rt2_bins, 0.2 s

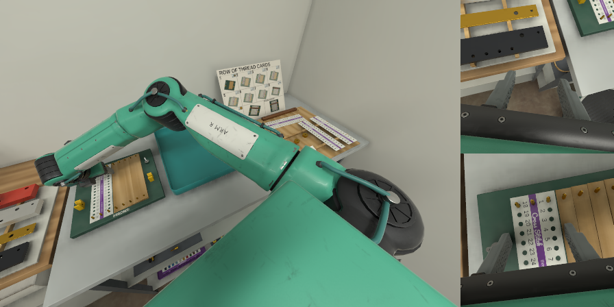R 724 129 837, 54 -11 -83, -17 -99 2, 75. L 467 434 932, 50 -35 -79, -57 -82 0, 60. Base. Head -39 46. Camera 116 -48 1345, 53 -44 -72, -63 -77 0

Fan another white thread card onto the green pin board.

0 128 127 148 128 128 128 81 128 128 128 128 128 128 116 128 128 128 128 128
